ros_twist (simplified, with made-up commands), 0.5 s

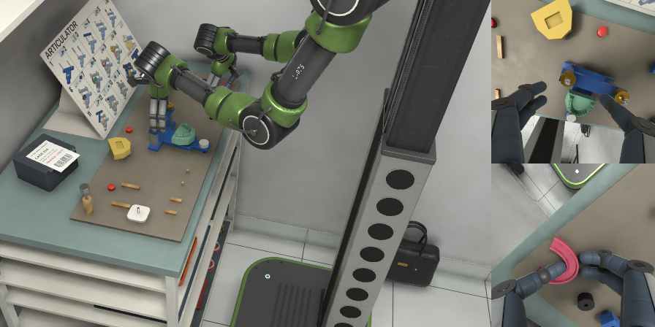R 413 -369 870, 0 0 -100, 54 84 0, 18, tips 0 -18 129, 12 17 131, -12 17 130. L 512 -56 982, 0 0 -100, 15 -99 0, 78, tips 0 48 145, 12 -47 147, -12 -47 147. Base. Camera 102 1089 1947, 10 -72 -68, -97 -21 8

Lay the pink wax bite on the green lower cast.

right_twist: {linear: {x: 0.000, y: 0.000, z: 0.000}, angular: {x: 0.00, y: 0.00, z: 0.00}}
right_gripper: {position: 0.009}
right_thumb: {thumb_x: 0.000, thumb_y: 0.002, thumb_z: 0.000}
right_index: {index_x: 0.000, index_y: -0.012, index_z: 0.000}
right_middle: {middle_x: 0.000, middle_y: -0.010, middle_z: -0.001}
left_twist: {linear: {x: 0.158, y: 0.101, z: -0.070}, angular: {x: -0.01, y: 0.00, z: 0.68}}
left_gripper: {position: 0.079}
left_thumb: {thumb_x: 0.000, thumb_y: 0.000, thumb_z: 0.000}
left_index: {index_x: 0.000, index_y: 0.000, index_z: 0.000}
left_middle: {middle_x: 0.000, middle_y: 0.000, middle_z: 0.000}
cmd_vel: {linear: {x: 0.000, y: 0.000}, angular: {z: 0.000}}
